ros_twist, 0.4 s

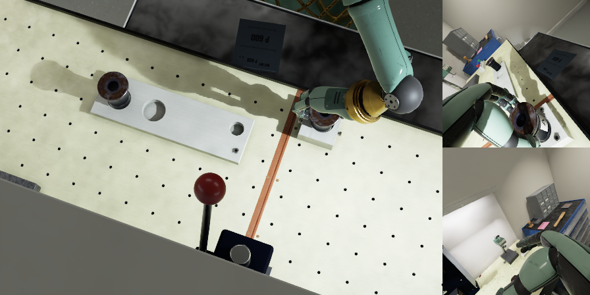R 340 113 439, 23 90 -36, 96 -28 -9, 81, tips 13 -10 103, 18 89 104, 3 90 105. L 290 499 81, -2 -1 -100, -80 59 1, 48, tips 15 -6 104, 19 -68 105, 3 -66 105. Camera 572 787 1182, -9 -27 -96, -91 42 -3

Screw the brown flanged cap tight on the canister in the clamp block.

right_twist: {linear: {x: -0.006, y: -0.001, z: 0.001}, angular: {x: 0.00, y: 0.00, z: 0.00}}
right_gripper: {position: 0.081}
right_thumb: {thumb_x: 0.000, thumb_y: 0.000, thumb_z: 0.000}
right_index: {index_x: 0.000, index_y: 0.000, index_z: 0.000}
right_middle: {middle_x: 0.000, middle_y: 0.000, middle_z: 0.000}
left_twist: {linear: {x: -0.008, y: -0.002, z: 0.003}, angular: {x: 0.02, y: -0.03, z: 1.13}}
left_gripper: {position: 0.061}
left_thumb: {thumb_x: -0.007, thumb_y: 0.013, thumb_z: 0.000}
left_index: {index_x: -0.002, index_y: -0.015, index_z: 0.000}
left_middle: {middle_x: 0.000, middle_y: -0.023, middle_z: 0.000}
